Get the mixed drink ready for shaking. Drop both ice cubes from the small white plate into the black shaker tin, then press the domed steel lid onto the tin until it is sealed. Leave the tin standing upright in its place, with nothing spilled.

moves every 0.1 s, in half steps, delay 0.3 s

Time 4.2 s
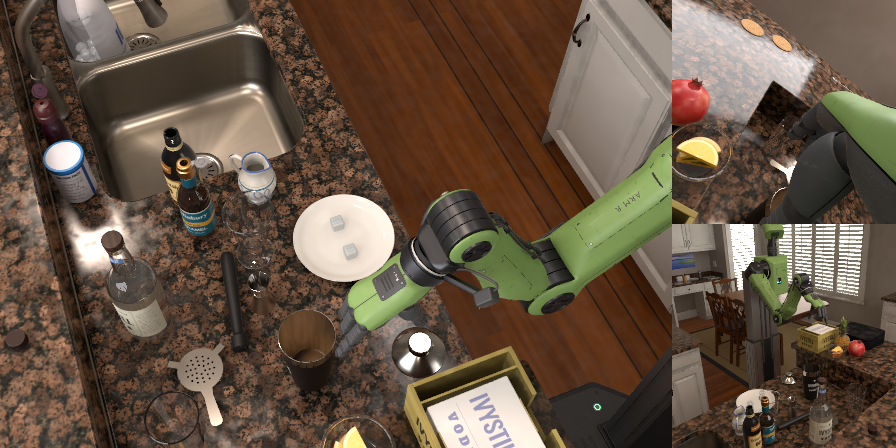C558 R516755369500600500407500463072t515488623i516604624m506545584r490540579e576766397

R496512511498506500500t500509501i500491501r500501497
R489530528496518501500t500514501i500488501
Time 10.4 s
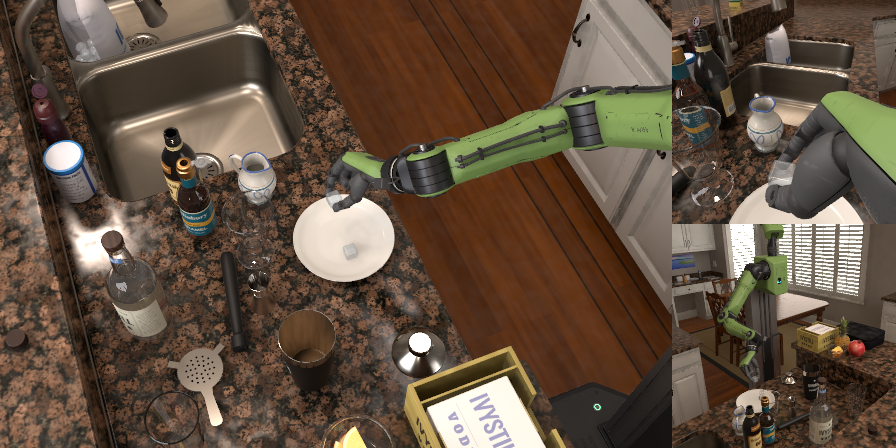C558 R499806459447582479457495590009t515530624i516564625m506544563r490542556e605767472

R484480398506464501500
R484496396506462501500
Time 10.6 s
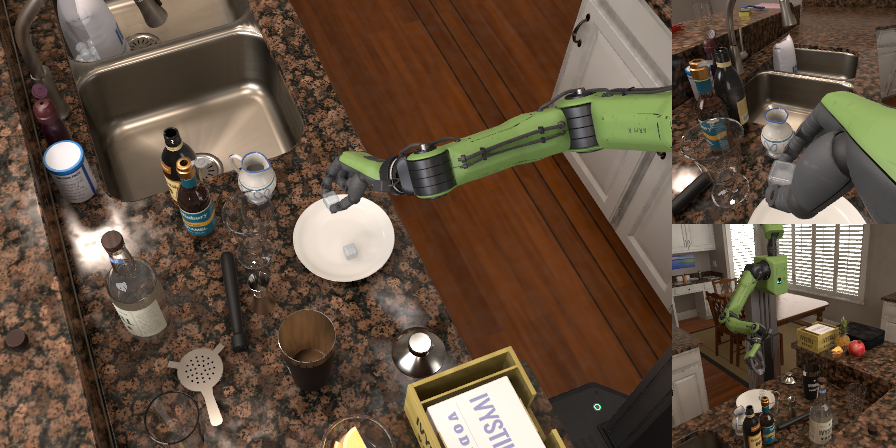C558 R497799451448582478452493587009t515530624i516564625m506545563r490542556e603768469

R483506393504462501500
R483512391504464503500
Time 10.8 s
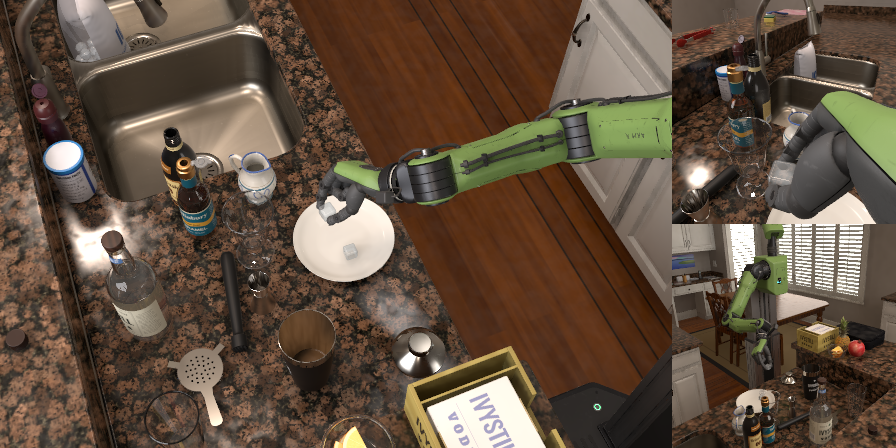C558 R496796440451583473442491581009t515530624i516564625m506545563r490542556e601772464

R484512387502466502500
R484512387502468502500
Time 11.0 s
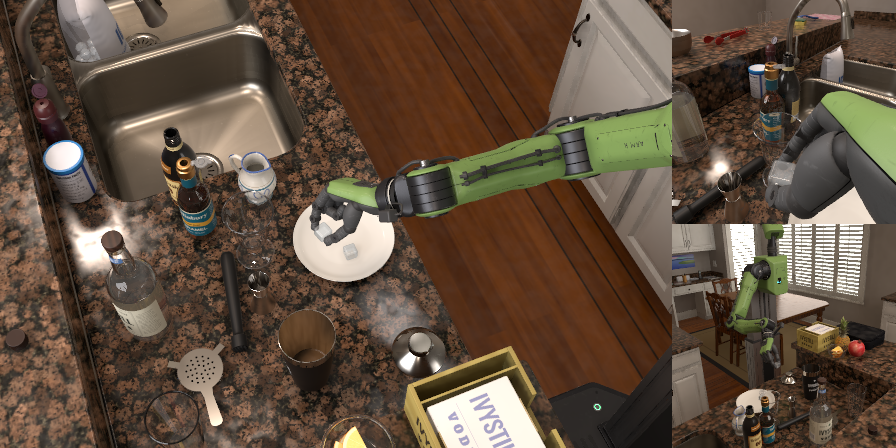C558 R494797430454583469431490572009t515530624i516564625m506545563r490542556e600775457

R485510392502472500500
R485510402500476500500
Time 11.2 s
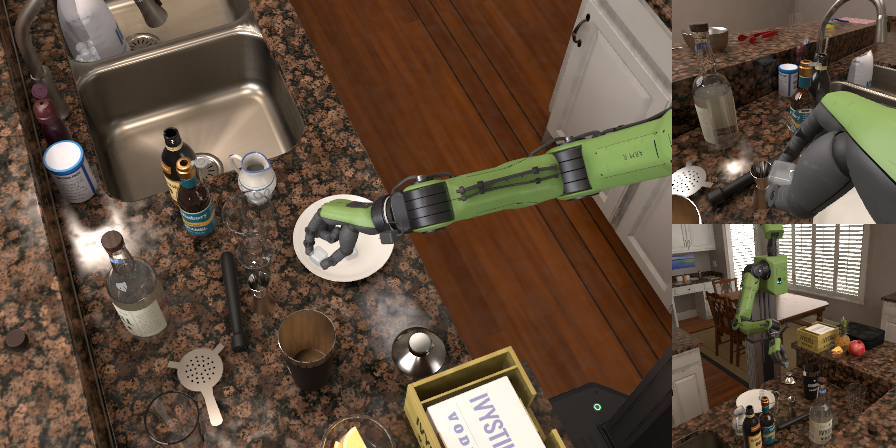C558 R493798418458583464423488563009t515530624i516564625m506545563r490542556e599779449

R489510417498482500500
R491508435498486500500
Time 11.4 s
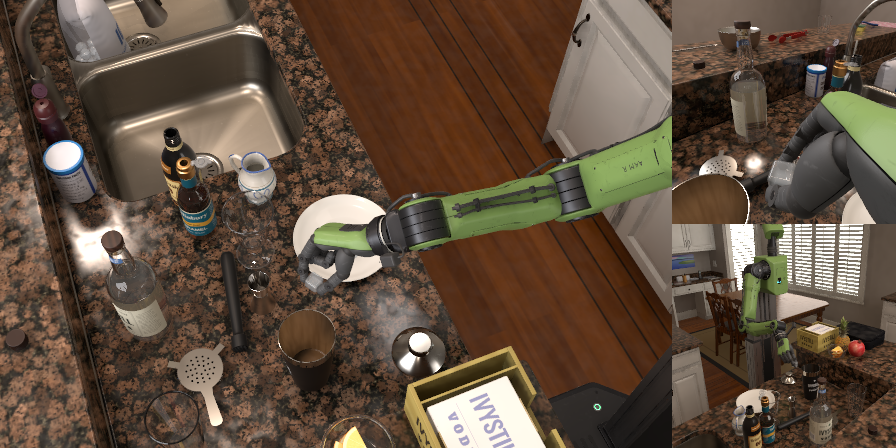C558 R491799407461583461417487555009t515530624i516564625m506545563r490542556e597781440

R495504459500490500500
R497500481
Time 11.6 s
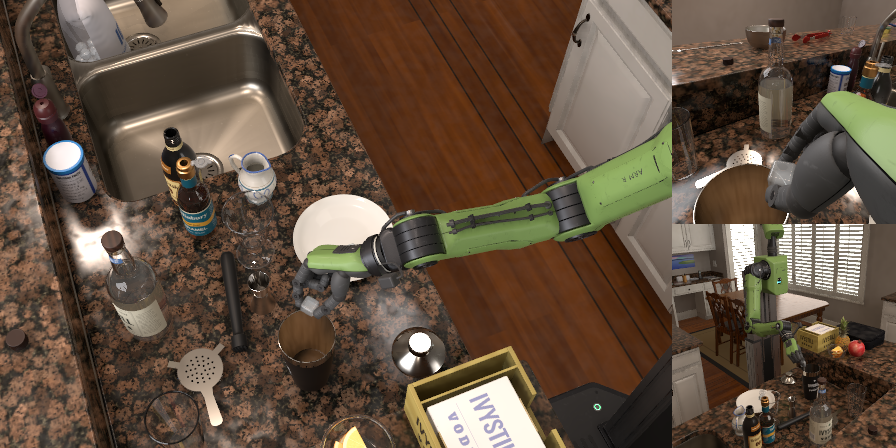C558 R490800398464583458414488549009t515530624i516564625m506545563r490542556e596782433

hold
hold
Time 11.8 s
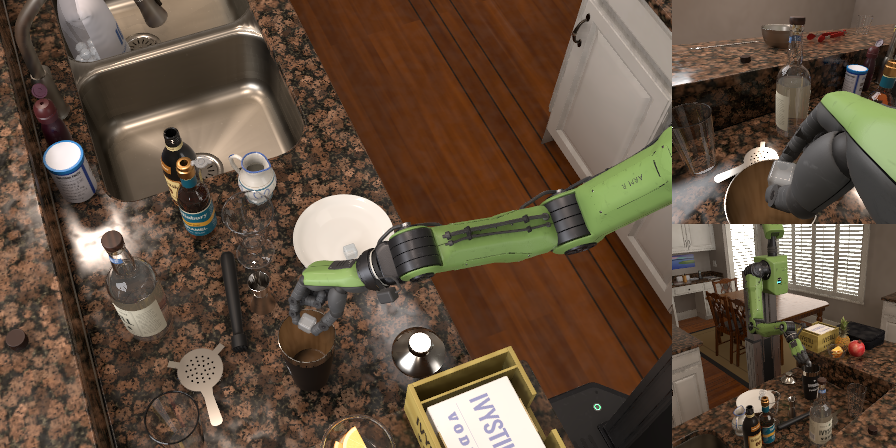C558 R489801393466583457412488546009t515530624i516564625m506545563r490542556e595782429

Rr500501500
Rt501506499i501494499
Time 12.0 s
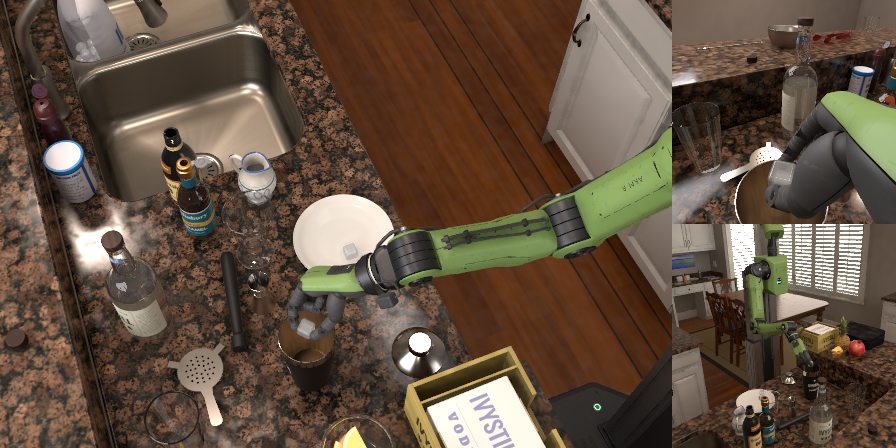C558 R489800392466583456412488545009t515530624i516564625m506545563r490542556e595782429

Rt500499500i500501500r500499500
R500498500t500498500i500501500r500499500
R500496500t500497500i500502500
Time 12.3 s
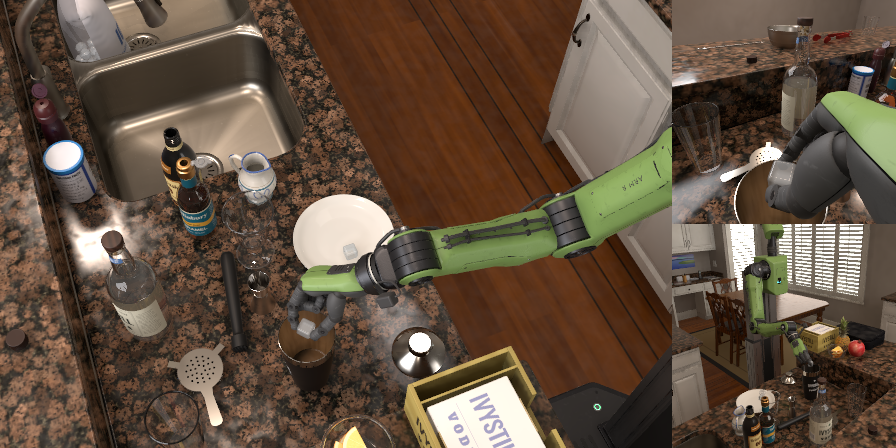C558 R489800393466583456412488545009t515530624i516564625m506545563r490543556e595782429

R500494500t500497500i500503500
R503494505500502500500t500492500i500509500m500499503r500499503
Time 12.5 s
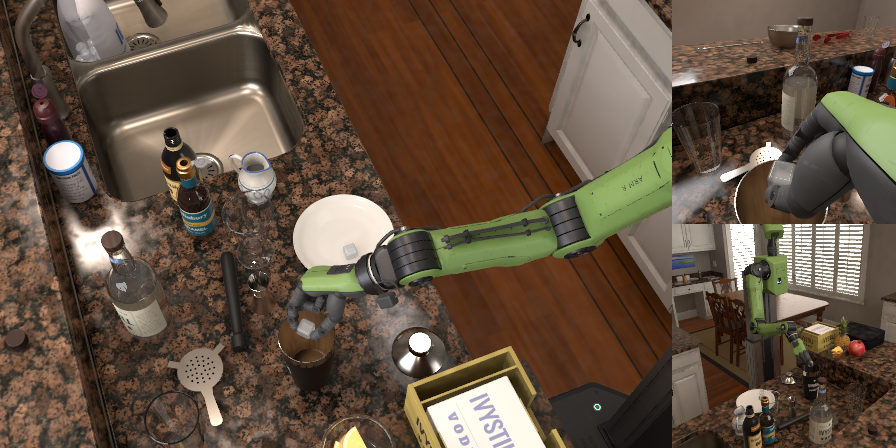C558 R489800392466583456412488545011t515529624i516565626m506545563r490542556e595782429

R511494530500508500500t500492500m500499507r500499505
R522494561500514500500m500499507r500499505
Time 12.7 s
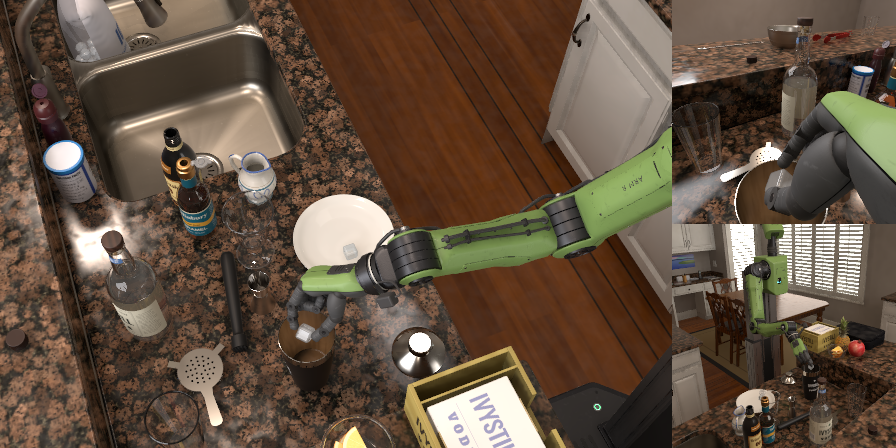C558 R489800392466583456412488545013t515527624i516566626m506545563r490542556e594782429

R533492589498520500500t500497500m500500506r500499506
R539490602498526498500i499501500m500500504r500499505
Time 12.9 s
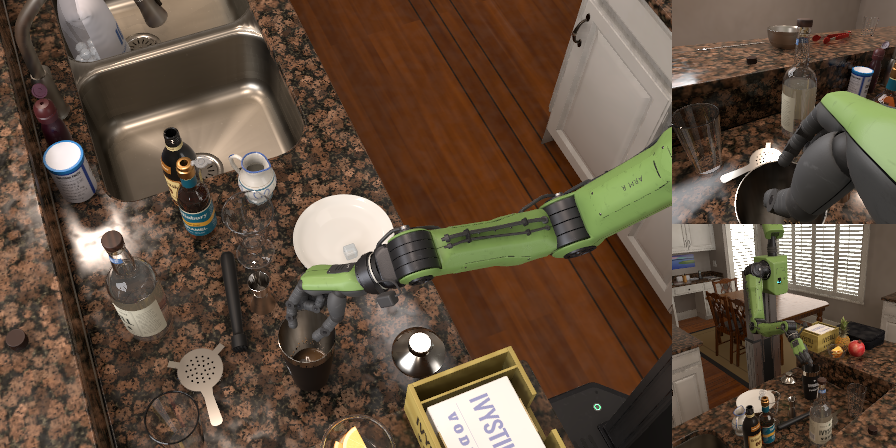C558 R489799393466583457412488546020t515523624i516572626m506544565r490541558e595782431

R539488609497530495500m500500503
R538488606497534495500
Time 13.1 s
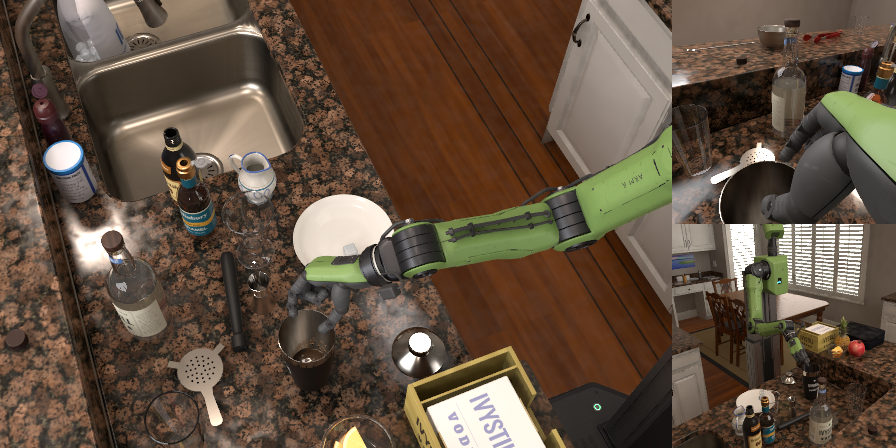C558 R492799401463583459415488551025t515519624i516575625m506543570r490541561e598782438

R535492600495538493500
R532496593495538493500
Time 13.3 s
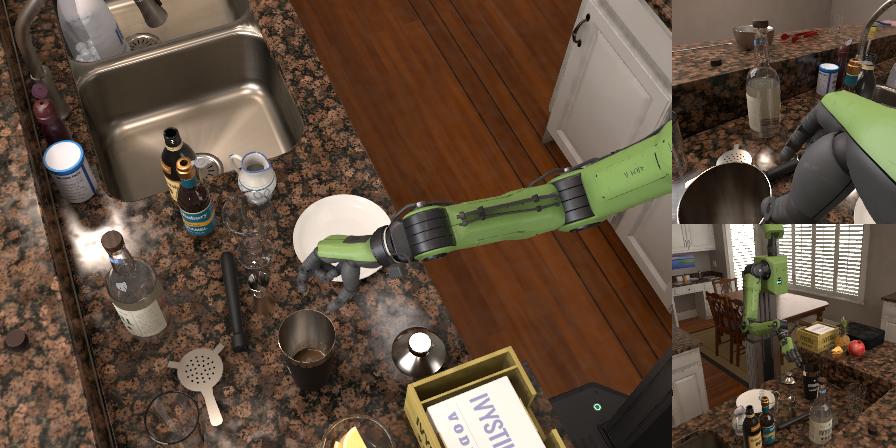C558 R496798412460583462420489559026t515519624i515575625m506543573r490540565e601780448

R531510589493538495500
R531526587493538495500
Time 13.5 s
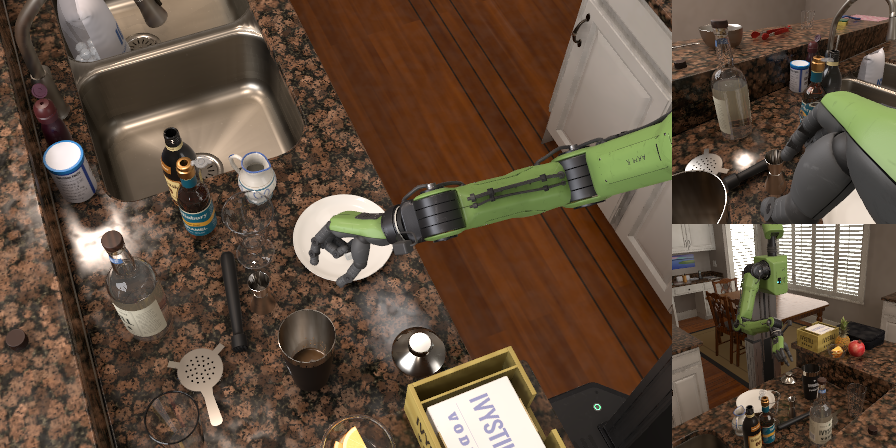C558 R499797423457583465428491569026t515518624i515575625m506543574r490540566e603777457

R530552583493534495500
R527574578493526495500
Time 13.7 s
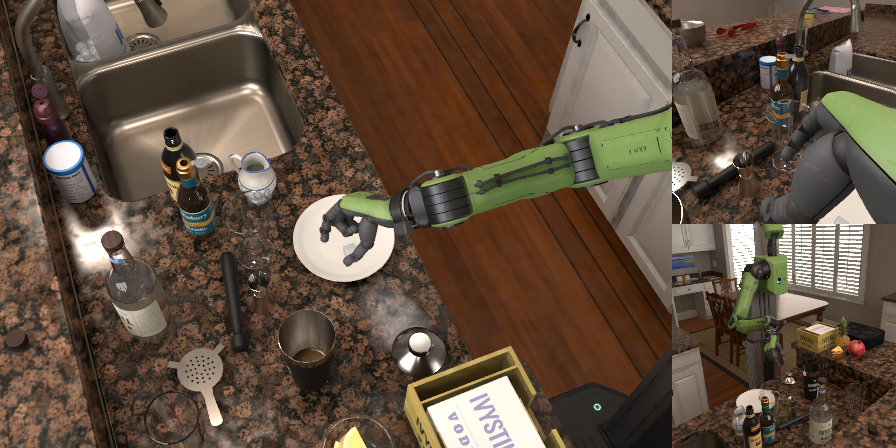C558 R503796432454584470438494578026t515518624i515575625m506543574r490540566e605774463

R521594563493514495500
R517602550495504495500
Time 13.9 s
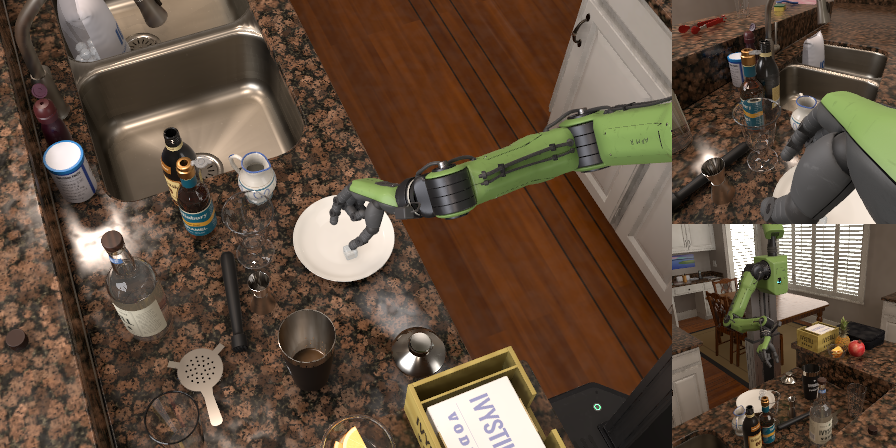C558 R506800441452584473449498586026t515518624i515575625m506543574r490540566e608771468

R513600541494496497500
R512592537496492499500
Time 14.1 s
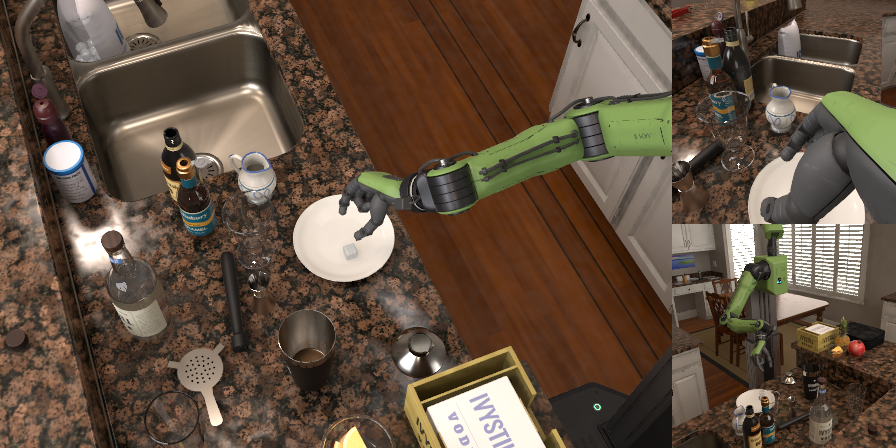C558 R508808449451584475456501590026t515518624i515575625m506543574r490540566e611771471

R509576528498490500500
R508558522500490500500
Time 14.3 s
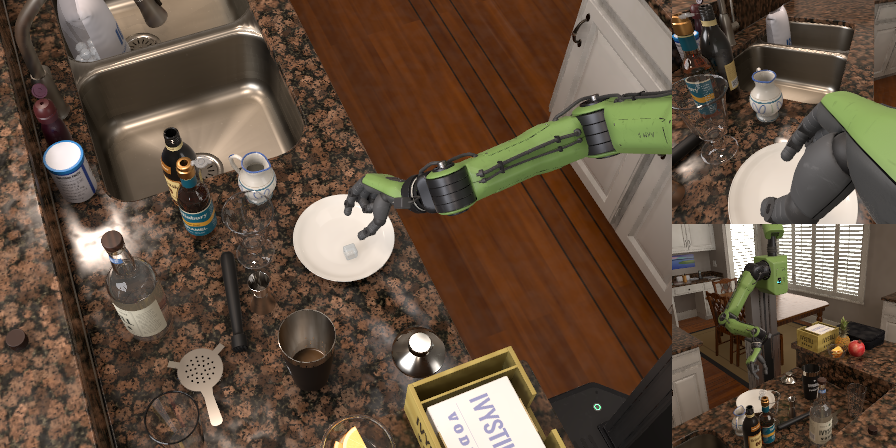C558 R510819453453584473456504590026t515518624i515575625m506543574r490540566e614772470

R504532513
hold
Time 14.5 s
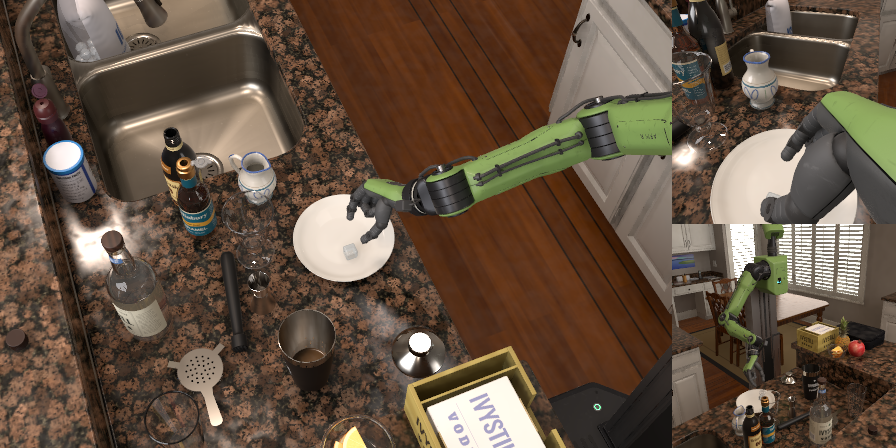C558 R511829457454584470453505588026t515518624i515575625m506543574r490540566e615773470

hold
hold
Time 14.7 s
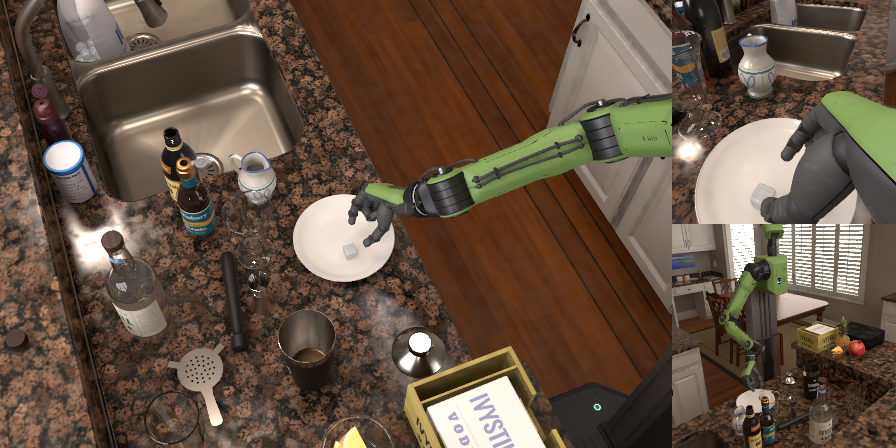C558 R512834459455584469450505586026t515518624i515575625m506543574r490540566e616773469

hold
R491516492500494500500
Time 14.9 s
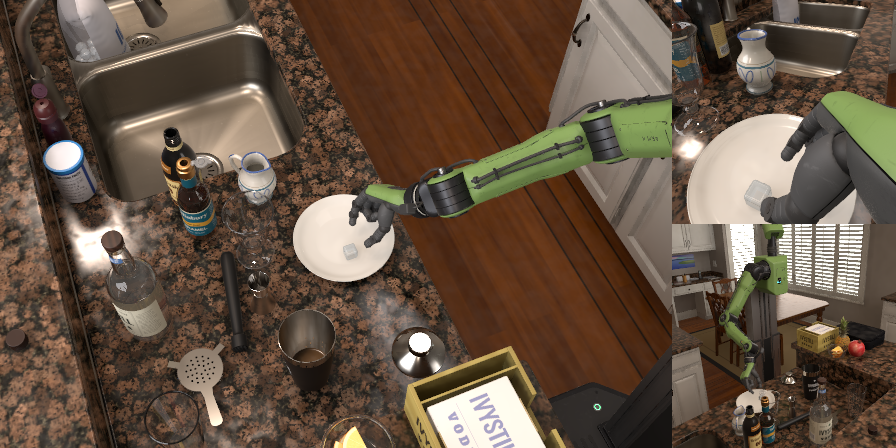C558 R512835459455584468450506586026t515518624i515575625m506543574r490540566e616773469

R484532485500490500500
R481540482500490500500
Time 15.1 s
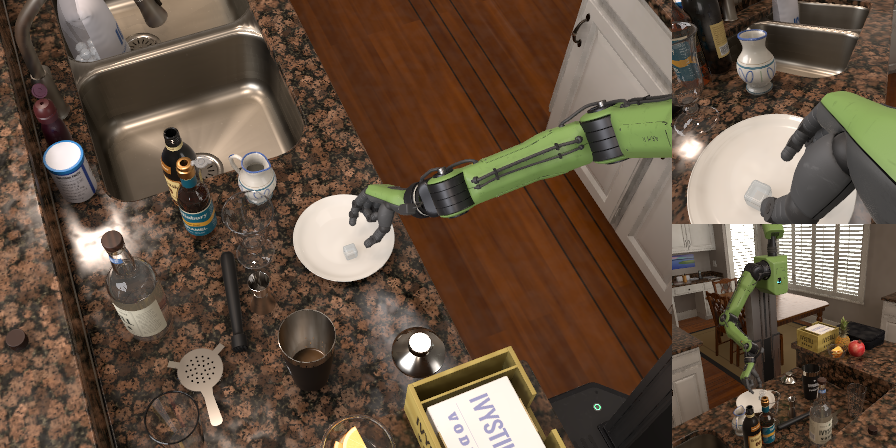C558 R512834459455584469450505586026t515518624i515575625m506543574r490540566e616773469

R480536484500490500500
R484532487500492500500
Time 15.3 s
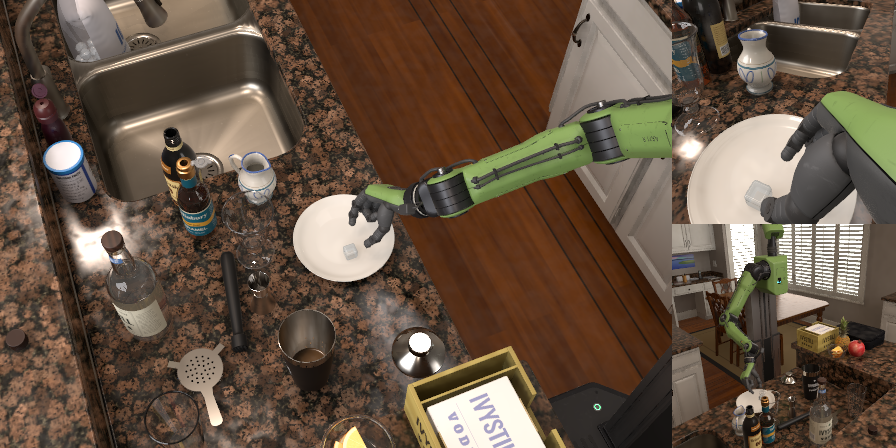C558 R511837458456584468448505585026t515518624i515575625m506543574r490540566e614775467

R488524490
R495512495500498500500
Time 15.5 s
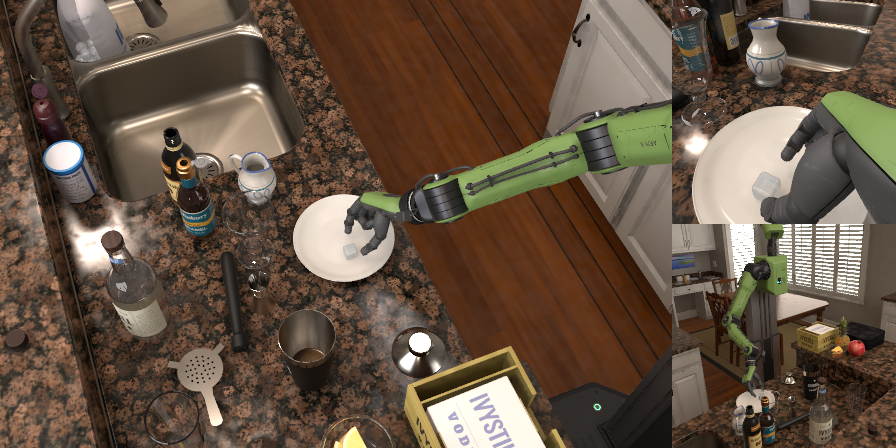C558 R509841456457584466445505583026t515518624i515575625m506543574r490540566e612777463

hold
hold
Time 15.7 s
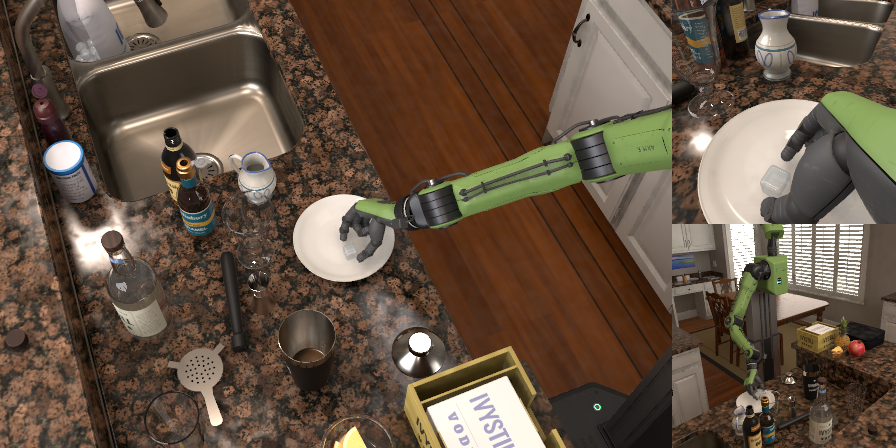C558 R507844455458584465443505582026t515518624i515575625m506543574r490540566e611778460

hold
R500500500t500508500i500491500
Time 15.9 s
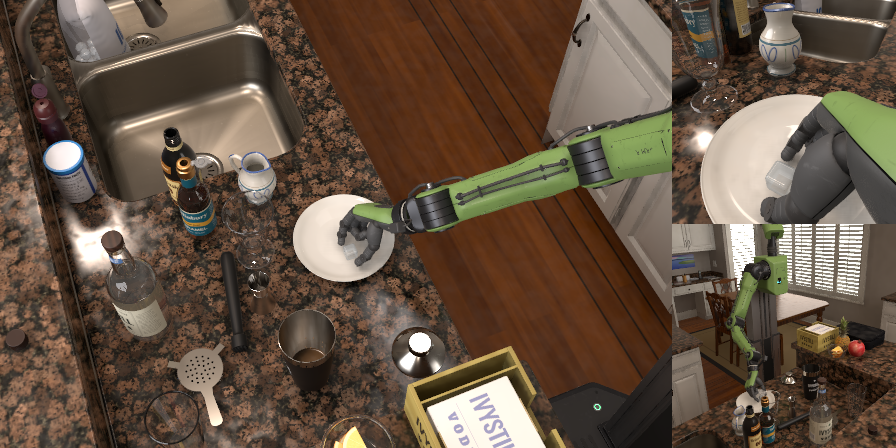C558 R507845454458584465442505581026t515518624i515575625m506543574r490540566e610778460

Rt500512500i501488500
Rt500511500i501487500
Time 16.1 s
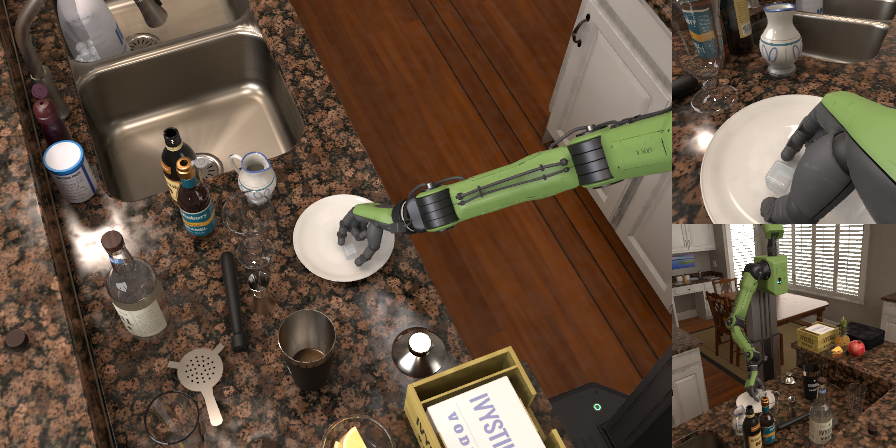C558 R507845454458584465442505581026t515518624i515575625m506543574r490540566e610778460

Rt500505500i500494500
Rt500499500i500498499
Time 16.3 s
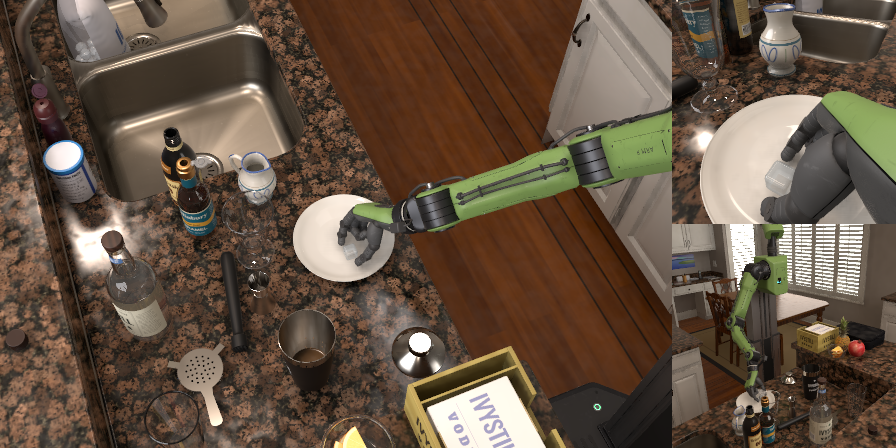C558 R507845455458584465442505581019t515523624i515571626m506543574r490540566e610778460

Rt501505498i501493497m500500499r500500499
Rt501511496i502488496m500500497r500500497
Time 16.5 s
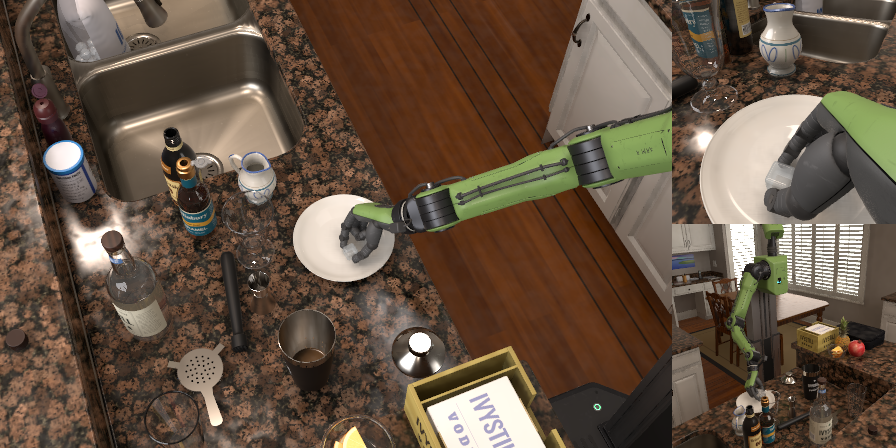C558 R507845454458584465442505581011t515528625i515564626m506543574r490540566e610778460

Rt501515496i502487496
R500498500m500500497r500500497
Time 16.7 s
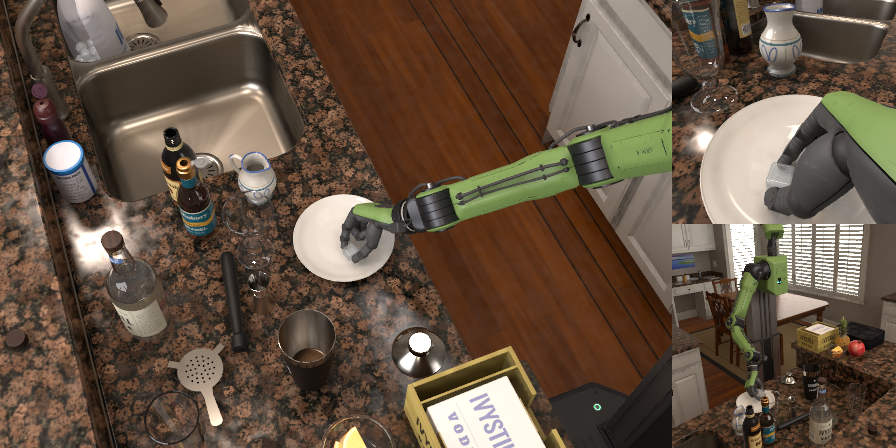C558 R507845454458584465442505581012t515527625i515564625m506543574r490540566e610778460

R500494500m500500497r500500497
R500480500500502500500m500500497
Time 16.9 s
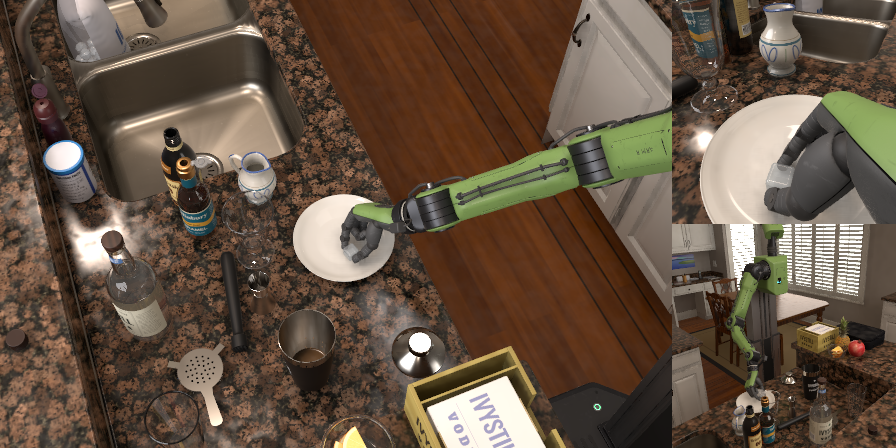C558 R507845454458584465442505581010t515528624i516562625m507543572r490540564e610778460

R500462498500506500500m500500497r500501497
R499438492500508500500
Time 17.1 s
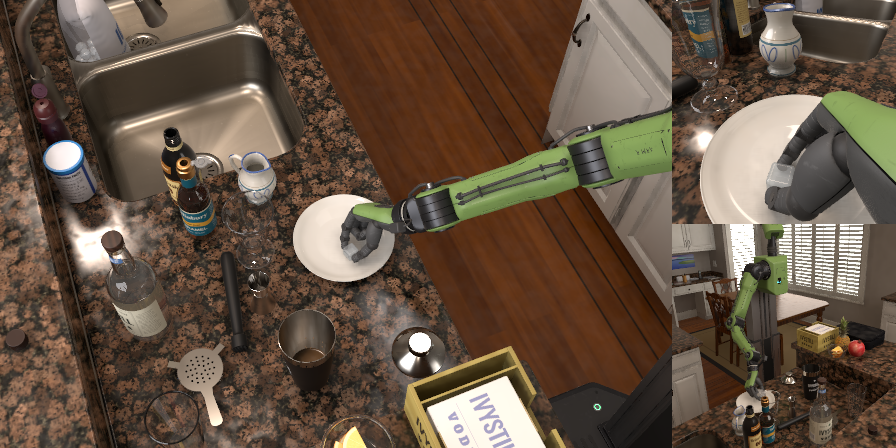C558 R507845454458584465442505581009t515529624i516563625m507543570r490540562e611778460

R497416483502510500500m500500497r500501497
R494402475504508501500
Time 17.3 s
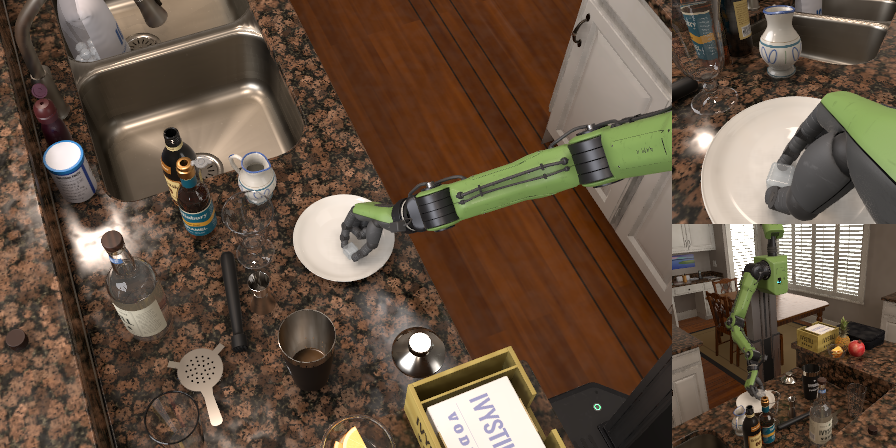C558 R507842454457584465443505582009t515529624i516563625m507543568r490540560e611777462

R492398466506504503500
R491398460508498503500m500501498r500501499
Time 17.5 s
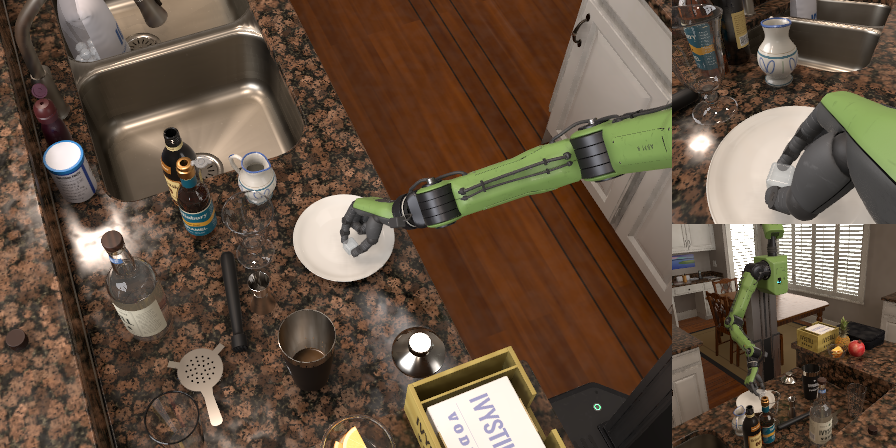C558 R507835454456584467446505584009t515529624i516563625m507543567r490541558e612775465

R487398457507496505500
R486408451507490505500
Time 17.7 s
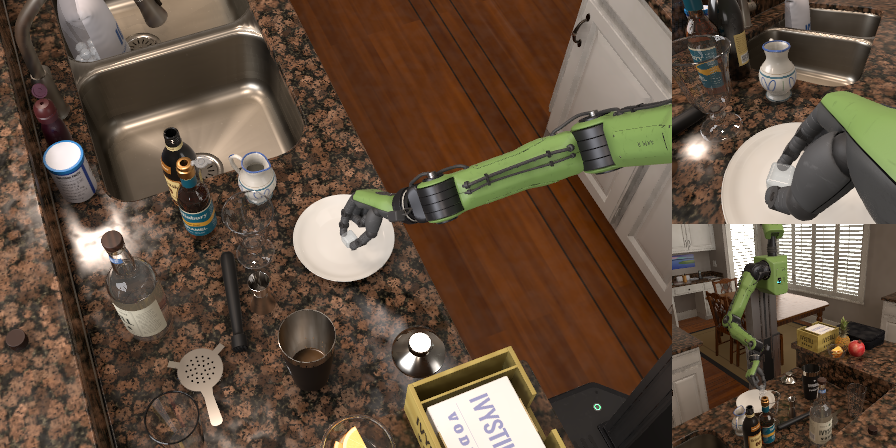C558 R506825451455584470448503585009t515529624i516563625m507544565r490541557e611774467

R481416438507484505500
R477434423507476505500
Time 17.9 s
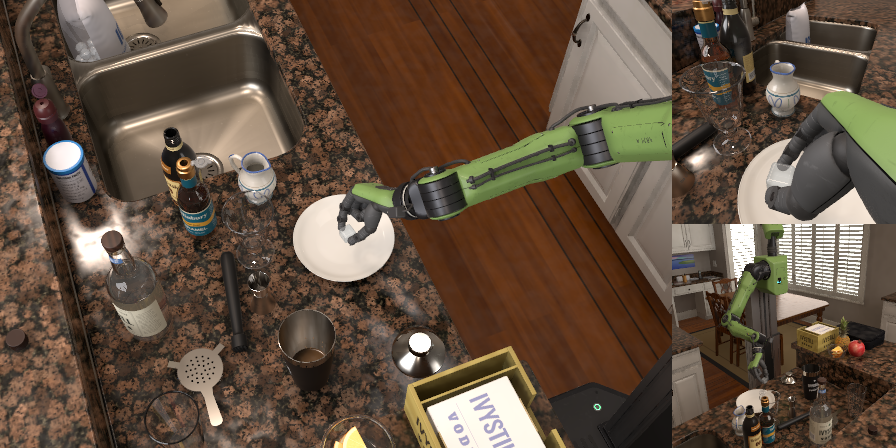C558 R505814447454584472447500585010t515529624i516563625m507544564r490542556e609773467

R473454412507470505500
R472478406505466505500
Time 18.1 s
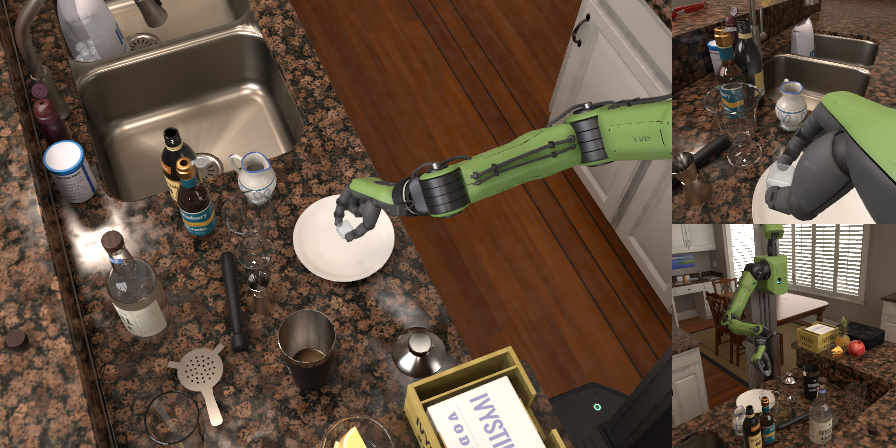C558 R503805442453584472444497583010t515529624i516563625m507544563r490542556e606773466

R471496401505464505500
R469508399503466505500
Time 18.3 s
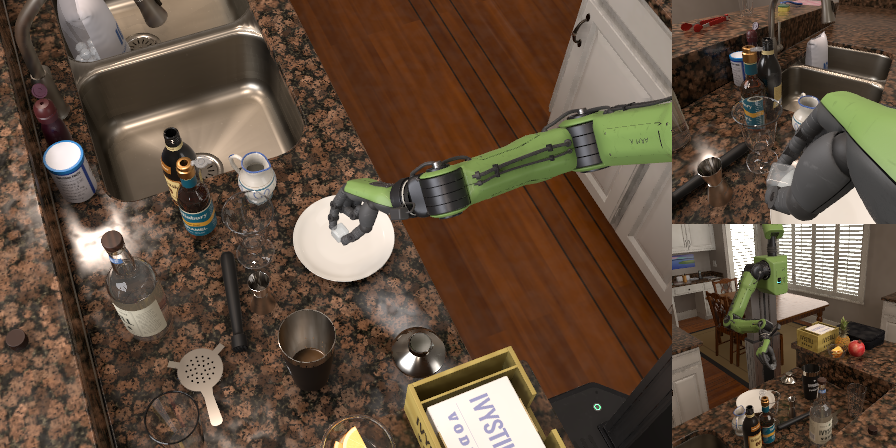C558 R501798434454584470437493578010t515529624i516563625m507545563r490542556e604775461

R468514397501470504500
R471514401502474502500
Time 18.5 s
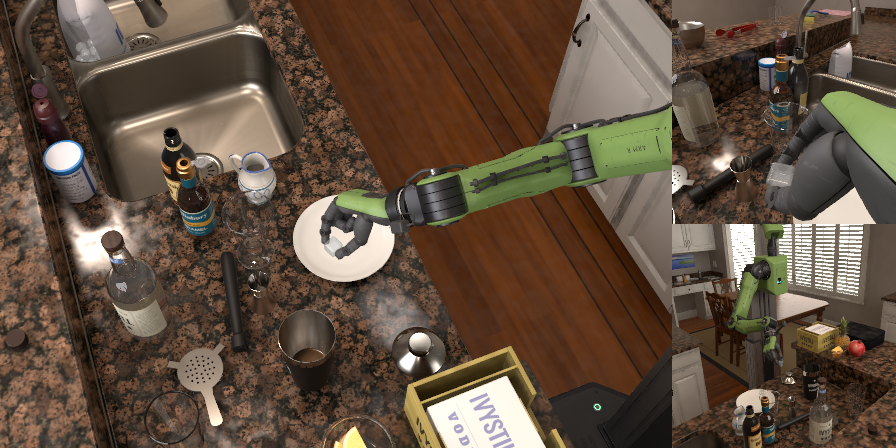C558 R498797424457584467428491569010t515529624i516563625m507545563r490542556e601778453

R473512410500478502500
R479510425500482502500
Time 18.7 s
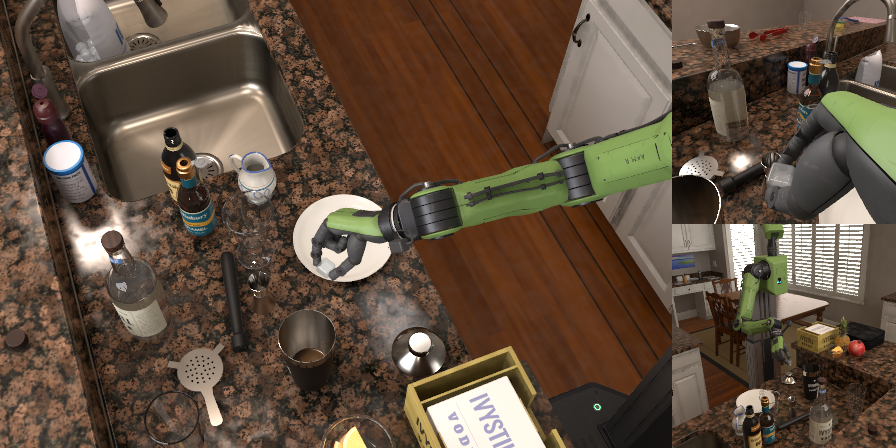C558 R495798414460584463421489560010t515529624i516563625m507545563r490542556e599780444

R482508442500488500500
R489504461500492500500
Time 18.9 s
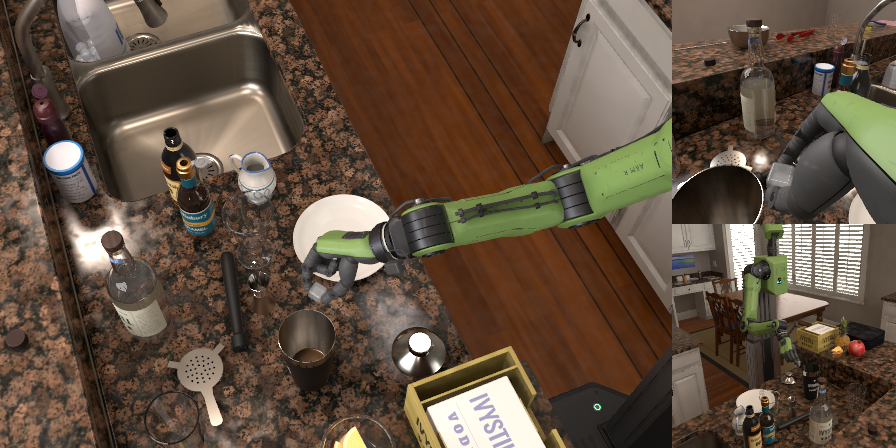C558 R492799404463584460416488553010t515529624i516563625m507545563r490542556e597782436

R495502481
hold
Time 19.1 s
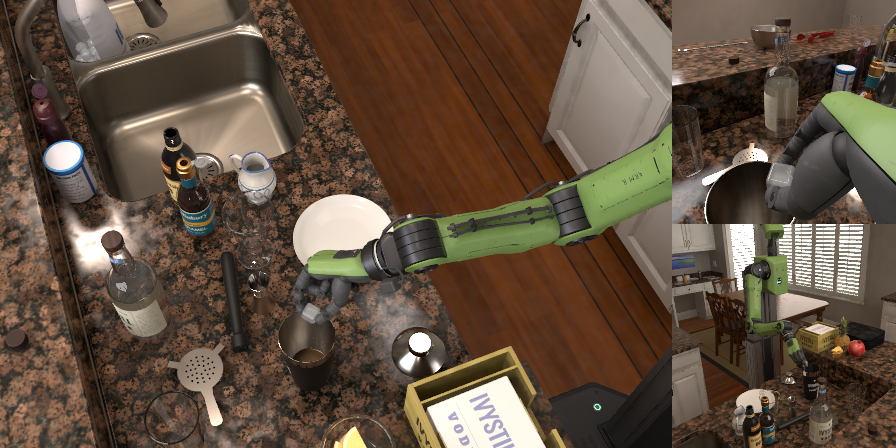C558 R490800396465583457413488548010t515529624i516563625m507545563r490542556e595782431

hold
hold
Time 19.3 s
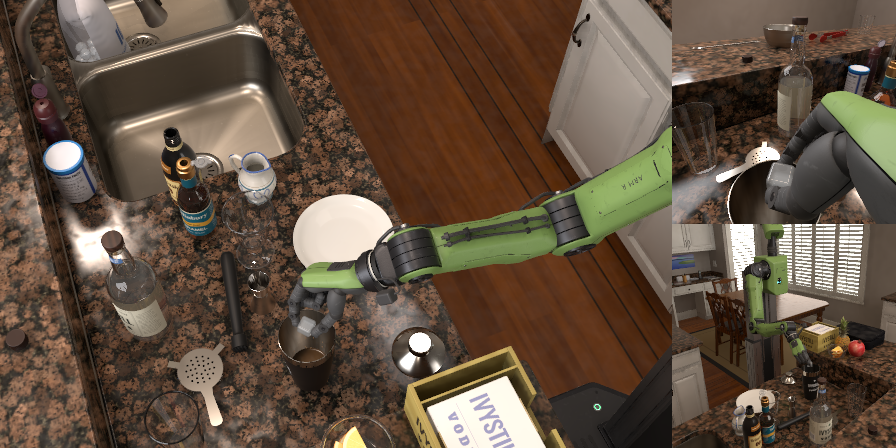C558 R489800393466584457412488546010t515529624i516563625m507545563r490542556e594782429

Rt502512497i501490498r500501499
Rt501501501i501503502m499497509r500501500
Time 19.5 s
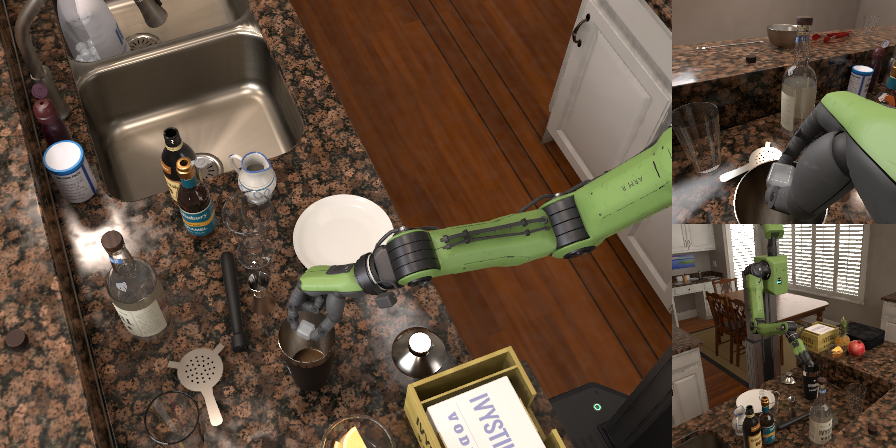C558 R489801393466583456412488545010t515529624i516563625m507545563r490542556e594782429

Rt500485503i501521503m498506538r500499503
Rt499469502i506536500m497539558r500497506
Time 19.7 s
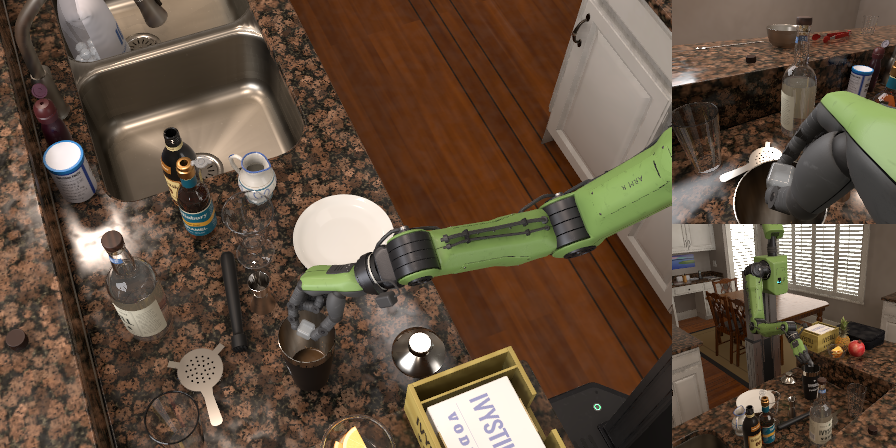C558 R489801393466583456412488545010t515529624i516563625m507544563r490542556e594782429

Rt500465498i505527499m498560547r500498507
Rt500476496i506520496m501553520r500499507
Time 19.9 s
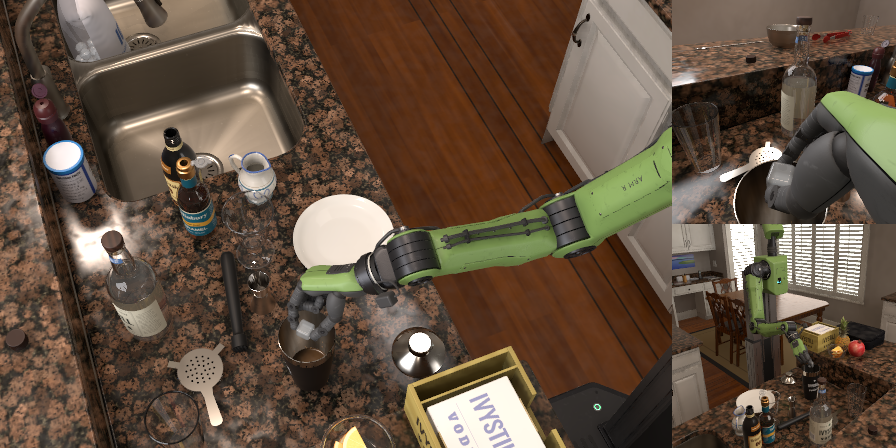C558 R489801393466583456412488545010t516529625i516566627m506542570r490543556e594782429

Rt500487496i504510497m503527502
Rt500494498m502510499
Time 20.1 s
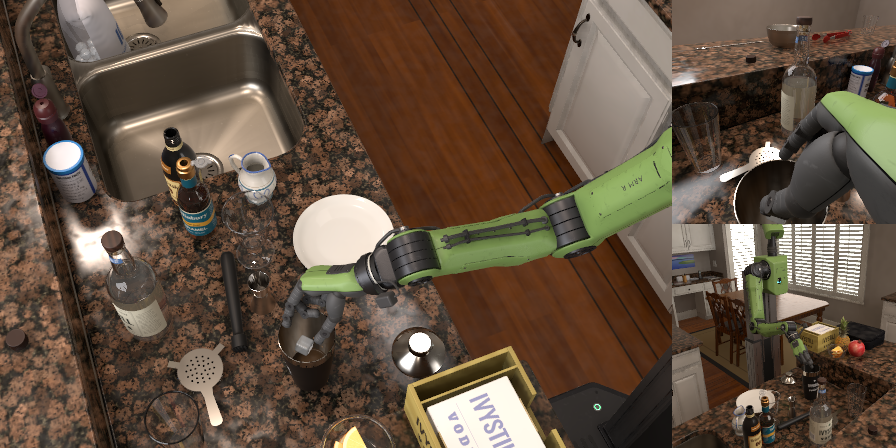C558 R489801393466583456412488546057t515507627i519592628m504564617r490541560e594782429

Rm501504500
Rt500503501i500498501m500497500
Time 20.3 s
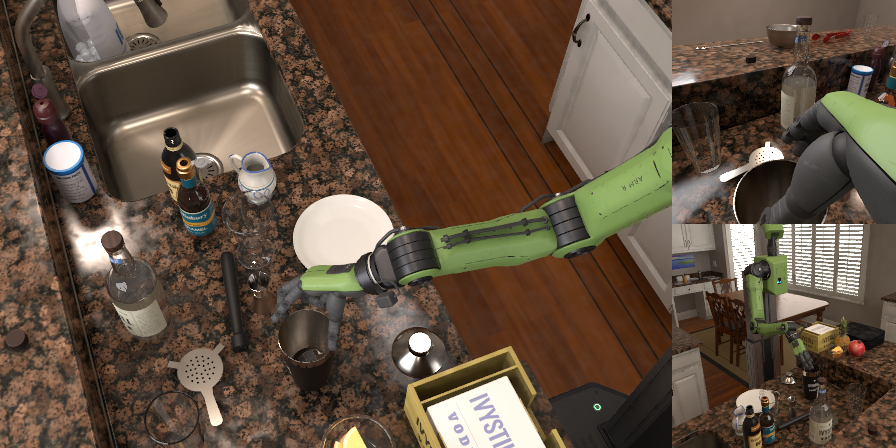C558 R489801393466583456412488546094t516492624i522602626m505600626r490540565e594782429

R521496506t499516501i500486501m500488500
R548492515t500517501i500485501m500488500
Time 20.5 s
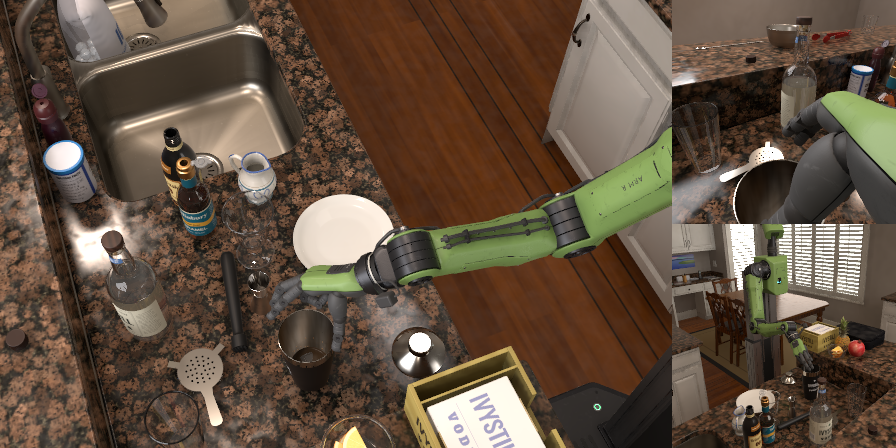C558 R489801393466583456412488546096t515489623i524605624m506605625r490540566e594782429

R579486524500502500500t500513500i500489499m500487500
R596482529t500506500i500490500m500488500
